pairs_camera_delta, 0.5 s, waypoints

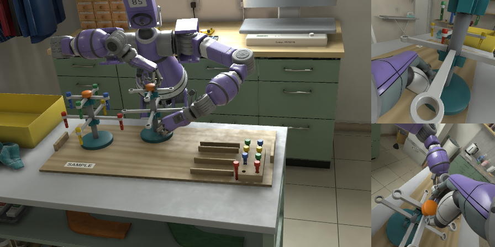R -142 -152 1745, 9 87 48, 99 -3 -13, 33, tips 14 22 124, 24 70 125, 6 69 125, -10 40 60. L -93 26 1817, -40 45 80, 82 -23 53, 3, tips 15 -38 125, 23 -56 125, 6 -56 125, -10 -40 66. Base. Camera 934, -9 -87 -48

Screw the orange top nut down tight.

R: position x=+1 y=+1 z=+0 rotation rx=+2.9 ry=+26.9 rz=+15.0 grip=-16 thumb thumb_x=+6 thumb_y=+44 thumb_z=-19 index index_x=-3 index_y=-21 index_z=-7 middle middle_x=-1 middle_y=-20 middle_z=-8 ring ring_x=+0 ring_y=+2 ring_z=-4 | L: position x=+2 y=+9 z=+6 rotation rx=+0.5 ry=+0.3 rz=-0.6 grip=+4 thumb thumb_x=+0 thumb_y=+1 thumb_z=+0 index index_x=+0 index_y=+0 index_z=+0 middle middle_x=+0 middle_y=-7 middle_z=+5 ring ring_x=+0 ring_y=+0 ring_z=+0 | base forward=+0 left=+0 turn_left=+0.0
